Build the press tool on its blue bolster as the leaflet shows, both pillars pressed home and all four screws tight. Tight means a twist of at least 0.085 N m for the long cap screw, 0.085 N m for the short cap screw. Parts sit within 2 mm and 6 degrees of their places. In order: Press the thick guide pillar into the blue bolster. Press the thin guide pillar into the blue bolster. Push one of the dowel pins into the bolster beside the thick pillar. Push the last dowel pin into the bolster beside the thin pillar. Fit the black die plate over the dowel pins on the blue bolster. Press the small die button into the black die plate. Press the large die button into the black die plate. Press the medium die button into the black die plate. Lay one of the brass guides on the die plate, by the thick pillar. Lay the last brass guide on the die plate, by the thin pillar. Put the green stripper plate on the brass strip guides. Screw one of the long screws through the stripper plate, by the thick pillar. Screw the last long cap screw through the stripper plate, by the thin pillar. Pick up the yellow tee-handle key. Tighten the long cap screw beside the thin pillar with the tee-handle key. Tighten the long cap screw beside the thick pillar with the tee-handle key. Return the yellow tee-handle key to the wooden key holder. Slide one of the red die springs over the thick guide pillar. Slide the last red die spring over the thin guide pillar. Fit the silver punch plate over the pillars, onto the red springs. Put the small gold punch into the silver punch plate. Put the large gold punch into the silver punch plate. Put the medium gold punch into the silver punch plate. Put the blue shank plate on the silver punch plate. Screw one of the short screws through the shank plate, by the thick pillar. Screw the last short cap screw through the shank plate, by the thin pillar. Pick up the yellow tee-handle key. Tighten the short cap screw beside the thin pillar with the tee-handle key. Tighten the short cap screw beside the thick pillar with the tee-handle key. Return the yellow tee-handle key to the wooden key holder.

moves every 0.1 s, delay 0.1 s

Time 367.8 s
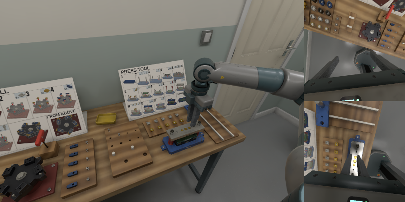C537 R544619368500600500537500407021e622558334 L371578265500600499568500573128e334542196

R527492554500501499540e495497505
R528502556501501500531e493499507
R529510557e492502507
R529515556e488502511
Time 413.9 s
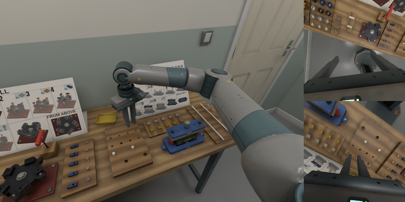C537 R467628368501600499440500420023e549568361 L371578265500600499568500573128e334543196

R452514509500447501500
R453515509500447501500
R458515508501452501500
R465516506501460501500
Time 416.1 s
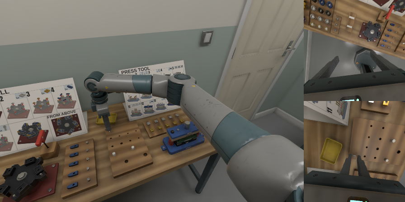C537 R440640373500600500537500407023e524571358 L371579265500600499568500573128e335543196

R501513499
R501512499
R501509499
R501506499
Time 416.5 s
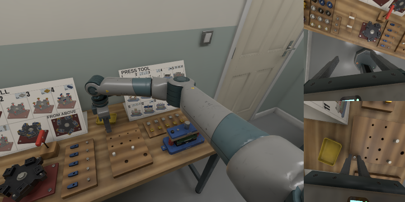C537 R440644373500600500537500407023e524574357 L371579265500600499568500573128e335543196

R501503500
hold
hold
hold
R502499499500500501478
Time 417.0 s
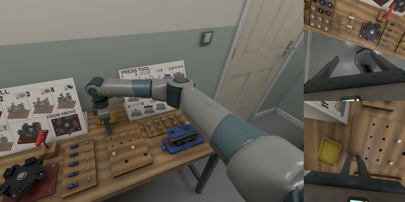C537 R440646373500600500537500407023e524574357 L371579265500600499568500573128e335543196

hold
hold
hold
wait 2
R501485499
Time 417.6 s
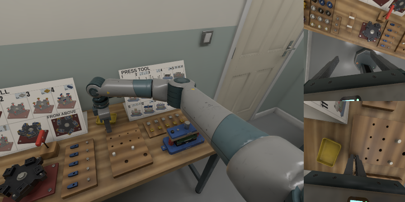C537 R440646373500600500537500407009e525574357 L371579265500600499568500573128e335543196

R504472499500499500500
R518462498500491500500
R535464496500482499500
R550468496500474500500
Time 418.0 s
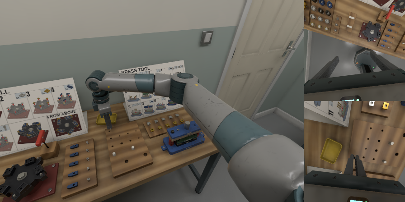C537 R446635373500600501546501411009e531568360 L371579265500600499568500573128e335543196

R558474495499471499500
R561478495499469499500
R562480495499468499500
R562481494499468499500
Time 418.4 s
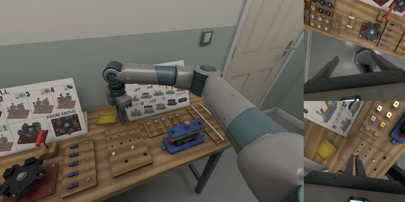C537 R466626371500600501576501435009e551564362 L371579265500600499568500573128e334543196

R562480494499468499500
R562480494499468499500
R563481495499468499500
R563481495499468499500
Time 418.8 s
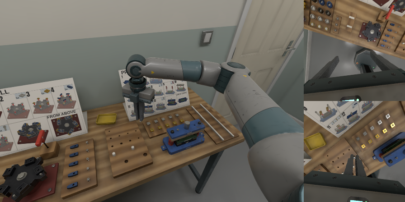C537 R488619369500600501595501470009e573560360 L371579265500600499568500573128e334543196

R562481495499468500500
R562480494499467500500
R562481494500468499500
R562480494500468499500
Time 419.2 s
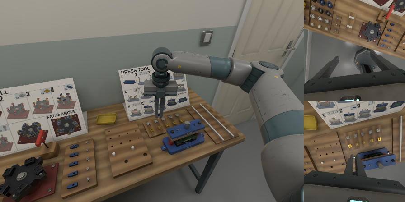C537 R510612368499600501599501511009e594557353 L371579265500600499568500573128e334543196

R561481495500468499500
R562483495499468499500
R561489495499468499500
R557504495500470499500
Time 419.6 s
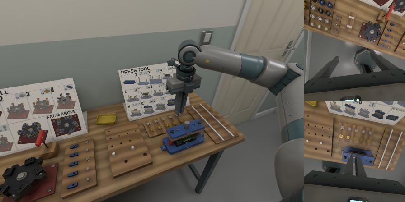C537 R532606366500600500587500549009e612556342 L371579265500600499568500573128e334543196

R549519495500474500500
R535528496500482500500
R522528498500489499500
R510523499500494499500
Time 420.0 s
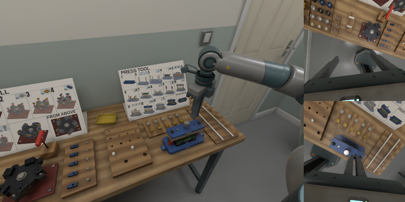C537 R546615365500600500572500569009e624559332 L371578265500600499568500573128e334543196

R504516499
R501509499
hold
hold
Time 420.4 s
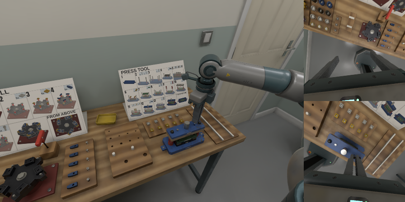C537 R548619365500600500570500571009e625561331 L371579265500600499568501573128e334543196

hold
R500499499
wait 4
R500499499
hold
hold
R500499499
hold
hold
R500500499
R500502499
R500504499
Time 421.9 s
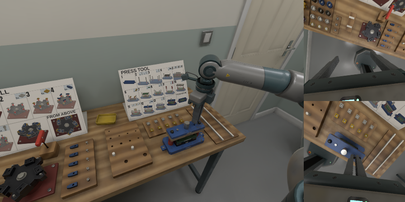C537 R547619365500600500570500571009e625561331 L371579265500600499568500573128e334543196

R500505499500500501500
R500505499
R501505499
R501505499
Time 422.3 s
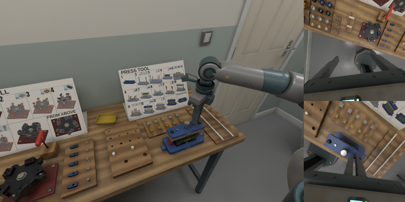C537 R547621365500600500570500571009e625561331 L371579265500600499568500573128e334543196

R500505499e498498502
R500505499
R500504499501500500500
R501504499
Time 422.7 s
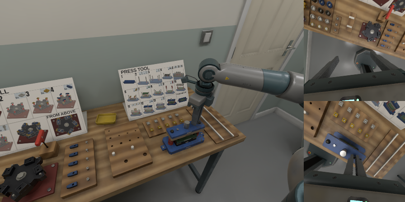C537 R547623365500600500570500571009e625560331 L371578265500600499568501573128e334542196

R501504499
R500504499
hold
R500499499
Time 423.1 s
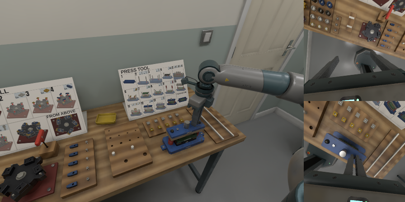C537 R547624365500600501570500571009e625560331 L371578265500600499568500573128e334542197

hold
hold
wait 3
R500500500500523500500
R500500500500547500500
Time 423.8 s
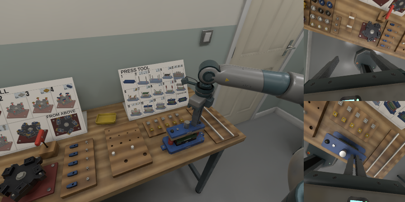C537 R547624365500600500575500566009e625561331 L371578265500600499568501573128e334542196

R499500500500563500500
R499500500500566501500
R500500500500567501500e499498501
R500500500500567501500
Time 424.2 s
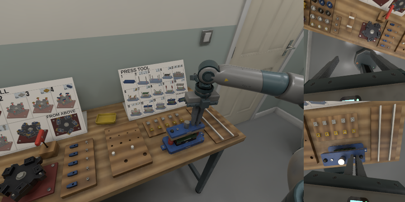C537 R547624365500600500600500491009e625561331 L371577265500600499568501573128e334542197

R500500500500567500500
R500500500500567500500
R500500500500567501500
R500500499500567501500
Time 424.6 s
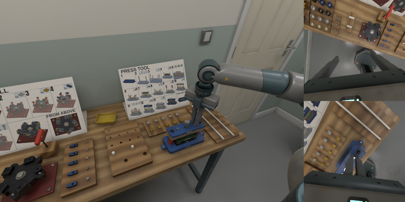C537 R547623365500600500560500420009e625560331 L371577266500600499568500573128e334542197

R500500499500567500500e499498501
R500500500500567500500
R500500500500567500500
R500500500500567500500
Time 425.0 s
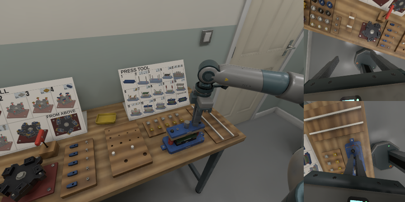C537 R547624365500600500480500402009e625561331 L371578265500600499568500573128e334542197

R500500499500567500500
R500500499500567500500
R500500500501566500500e499499501
R500500500500566500500
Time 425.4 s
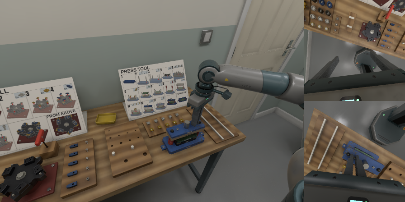C537 R547624365500600500414500450009e625561331 L371578265500600499568501573128e334542197

R500500500500567500500
R500500500500567500500
R500500500500567500500
R500500500500567500500e499500501
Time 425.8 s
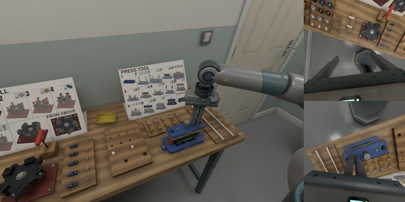C537 R547624365500600500405500531009e625562331 L371578265500600499568500573128e334542197

R500500499500567500500
R500500499501567500500
R500500499500567500500
R500500500500563500500e498499502
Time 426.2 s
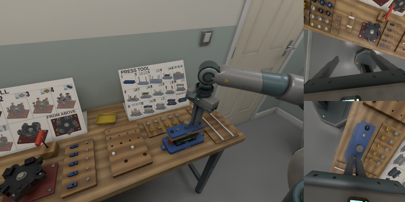C537 R547625365500600500460500592009e625562331 L371578265500600499568500573128e334543196

R499500500500543500500
R499500500500521500510
R499500500500506500506
hold
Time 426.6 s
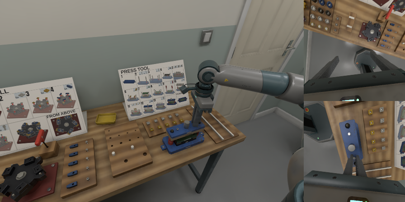C537 R547624365500600500497500600015e625561331 L371578265500600499568501573128e334542197

hold
R501499499500496500500
R501493499500476500500
R501488499500453500500
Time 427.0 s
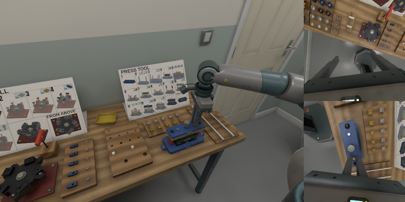C537 R547624365500600500488500599015e625561331 L371578265500600499568501573128e334542196

R500489499500439500500
R500494498500435500500
R500498498500435500500e501499500
R501499499500434500500
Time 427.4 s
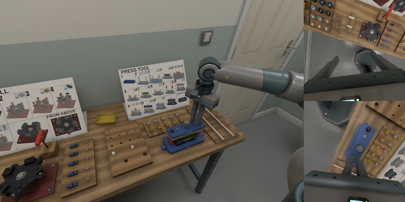C537 R547621365500600500422500562015e625561331 L371578265500600499568500573128e334542196

R501499499500434500500
R501499499500435500500
R500499499500435501500e500499500
R500499499500435501500
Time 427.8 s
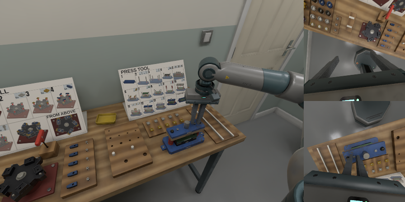C537 R547621365500600500401500484015e625561331 L371578265500600499568500573128e334542196

R500499499500435500500
R500500499501435500500
R500500500501434500500e499500501
R501499500500434500500
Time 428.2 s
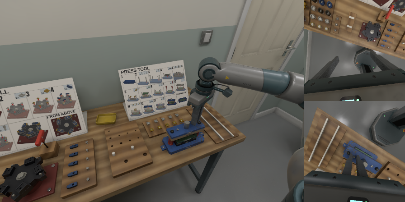C537 R547622365500600500444500417015e625561331 L371578265500600499568500573128e334543196

R501499499500435500500
R500499499500435500500
R500499499500435500500e500497501
R500499499500434500500
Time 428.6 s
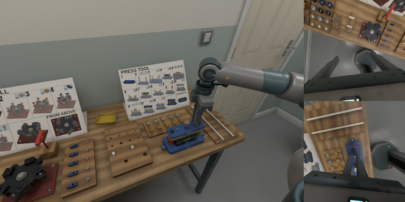C537 R547622365500600500523500403015e625561331 L371578265500600499568501573128e334543196

R501499499500434500500
R501499499500435500500
R501499499500435500500
R500499499500435500500
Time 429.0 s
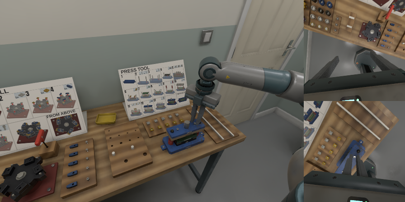C537 R547621365500600500587500451015e625560331 L371578265500600499568501573128e334542196

R500501499500434500500
R500506499501435500500e499499501
R500510499501435500500
R500509499501435500500
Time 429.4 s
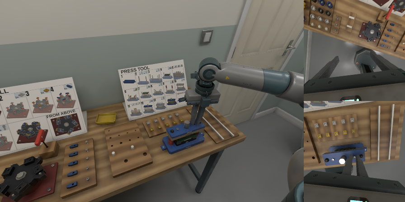C537 R547623365500600500595500530015e625560331 L371577265500600499568501573128e334542197

R501504499500436500500
R501501500500453500500
R501500500500475500500
hold
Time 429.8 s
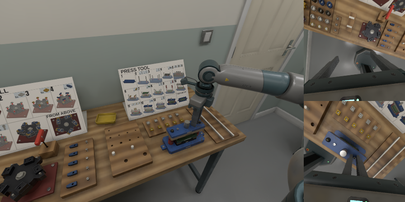C537 R547624365499600500560500580015e625561331 L371577265500600499568500573128e334542197

hold
hold
R500498499500500500486
R500496499500504500500
R500496499500523500500
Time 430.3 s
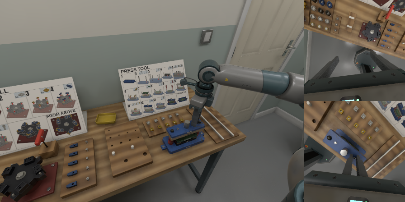C537 R547624365500600500559500580009e625561331 L371577265500600499568501573128e334542197

R500496499500545500500
R500496499501559500500e499498501
R500496499500564500500e499497501
R500496499500565500500e499498501
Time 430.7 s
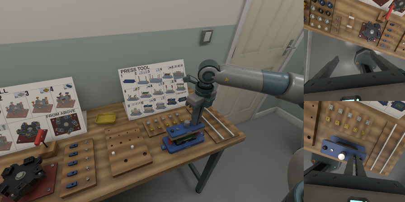C537 R547624365500600500593500538009e625561331 L371577265500600499568501573128e334542196

R500496499500566500500e498499502
R500496499500566500500e499500501
R500496499500566500500e498500502
R499496499500565500500e500498501
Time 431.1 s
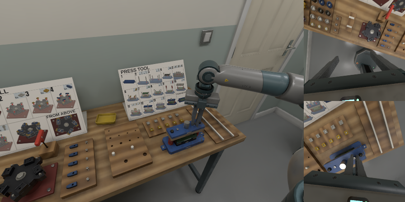C537 R547625365500600500590500457009e625561331 L371578265500600499568501573128e334542196

R499496499500565500500
R499496499500565500500
R499496499500566500500
R499496499501566500500
